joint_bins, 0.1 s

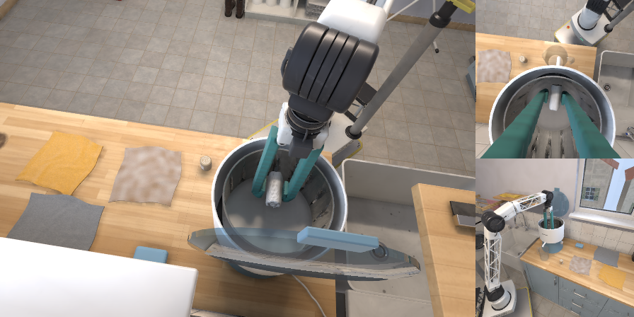R joints -25 15 72 0 93 -20, 735 310 262, 0 0 -100, -71 71 0, 47. Torso joints 190. Camera 995 444 913, -32 -35 -88, -80 60 5

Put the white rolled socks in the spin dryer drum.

128 127 132 128 124 128 60 128
